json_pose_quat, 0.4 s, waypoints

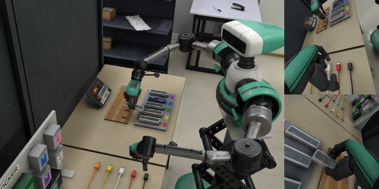R 520 -155 901, 3 3 -100, 35 94 4, 26, tips 15 27 124, 23 68 126, 6 68 125, -10 42 56, -22 42 51. L 491 311 958, 0 0 -100, -17 98 0, 25, tips 16 -19 106, 16 -74 108, 7 -44 74, -10 -40 66, -21 -39 59. Base. Camera 578 1225 1946, -6 -82 -57, -100 3 6
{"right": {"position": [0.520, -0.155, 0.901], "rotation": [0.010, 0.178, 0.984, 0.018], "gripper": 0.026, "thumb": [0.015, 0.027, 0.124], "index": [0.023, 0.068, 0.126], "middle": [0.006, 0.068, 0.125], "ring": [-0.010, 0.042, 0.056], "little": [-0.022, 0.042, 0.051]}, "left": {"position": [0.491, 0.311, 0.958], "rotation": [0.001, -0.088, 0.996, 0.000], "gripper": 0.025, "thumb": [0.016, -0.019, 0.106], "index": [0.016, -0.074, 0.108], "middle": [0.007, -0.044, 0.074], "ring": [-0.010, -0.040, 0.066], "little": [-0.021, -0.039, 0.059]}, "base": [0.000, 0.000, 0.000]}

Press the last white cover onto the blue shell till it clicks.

{"right": {"position": [0.432, -0.232, 0.902], "rotation": [0.008, 0.149, 0.989, 0.021], "gripper": 0.011, "thumb": [0.016, 0.039, 0.121], "index": [0.023, 0.063, 0.125], "middle": [0.006, 0.062, 0.124], "ring": [-0.011, 0.042, 0.057]}, "left": {"position": [0.491, 0.311, 0.959], "rotation": [0.001, -0.088, 0.996, 0.001], "thumb": [0.016, -0.019, 0.107]}}
